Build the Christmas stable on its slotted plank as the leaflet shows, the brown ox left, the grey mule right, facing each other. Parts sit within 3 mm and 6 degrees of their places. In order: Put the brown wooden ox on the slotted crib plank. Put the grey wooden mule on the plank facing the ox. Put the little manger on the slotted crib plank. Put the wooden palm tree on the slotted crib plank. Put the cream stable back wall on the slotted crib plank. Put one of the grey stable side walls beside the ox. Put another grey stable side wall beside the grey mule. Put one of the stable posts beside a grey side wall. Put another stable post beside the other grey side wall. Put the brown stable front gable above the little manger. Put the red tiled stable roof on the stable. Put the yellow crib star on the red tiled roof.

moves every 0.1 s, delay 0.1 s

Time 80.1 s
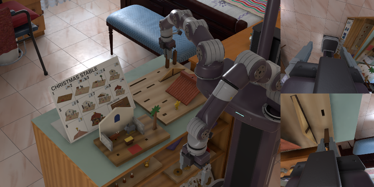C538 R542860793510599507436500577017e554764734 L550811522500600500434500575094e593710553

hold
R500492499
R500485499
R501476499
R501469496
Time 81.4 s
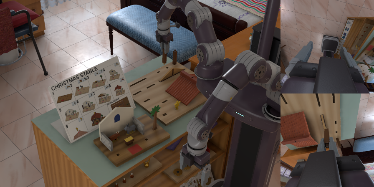C538 R535834765509599508437499578017e550726720 L550811521500600500434500575094e593710553

R488494443499501500500
R488494443
R487494443
R487494443
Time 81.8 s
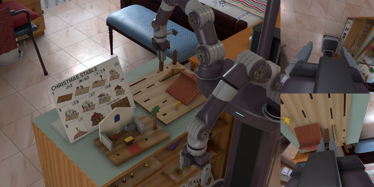C538 R530831742509599508437499578017e546716707 L550811521500600500434500575094e593710553

R487494443
R486494443
R485494444
R484494444499501500500
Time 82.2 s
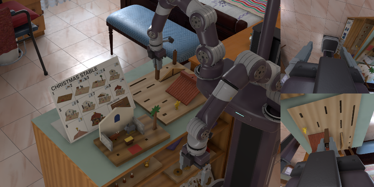C538 R523829718510599509437499578017e542710694 L550811521500600500434500575094e593710553

R483494444
R482494445
R482494445
R481494445498501500500
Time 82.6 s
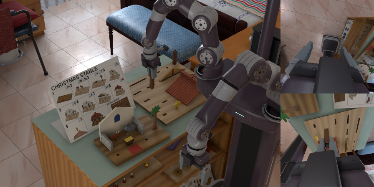C538 R515826696510599509438499578017e538706679 L550811521500600500434500575094e593710553

R480493446
R479493446
R478494446
R477494447
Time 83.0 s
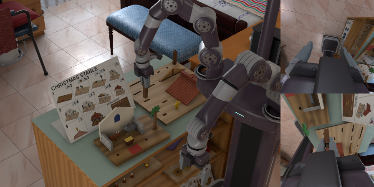C538 R506823673511599509439499579017e534705666 L550811521500600500434500575094e593710553

R476493447
R476493447498501500500
R476493448
R475493448
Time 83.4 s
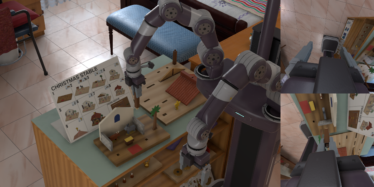C538 R496821652511599509439500579017e531707653 L550811521500600500434500575094e594710553

R475494448
R475494448
R476495448
R476499448
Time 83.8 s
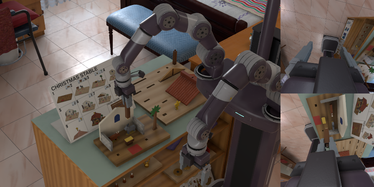C538 R485819631511599508439500579017e526711642 L550811521500600500434500575094e594710553

R478511453
R482525461499501501500
R488540475
R494550487
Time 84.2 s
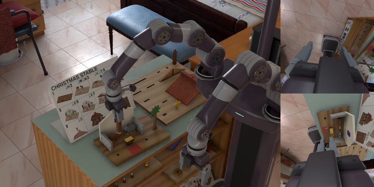C538 R476825613511599508440500580017e520722631 L550811521500600500434500575094e594710553

R498553495
R500549498
R501538500
R501525500
